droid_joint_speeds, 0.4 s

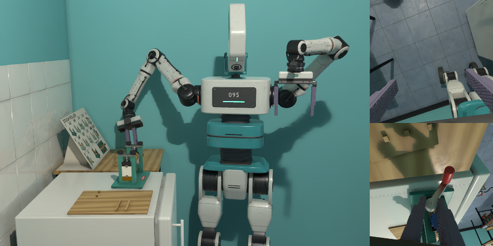R joints 38 143 -111 114 9 47 69, 121 -514 108, 58 30 -76, -12 95 28, 21. L joints -12 137 36 111 -42 88 -140, 353 263 346, 0 0 -100, 0 -100 0, 128. Torso joints 402. Base. Camera 2016 181 607, -96 -21 -18, -22 98 -1

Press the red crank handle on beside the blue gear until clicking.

[0.23, -0.07, -0.05, 0.20, 0.10, -0.15, -0.01, 1.00, 0.00, 0.00, 0.00, 0.00, 0.00, 0.00, 0.00, 0.00, 0.000, 0.000, 0.000, 0.000]
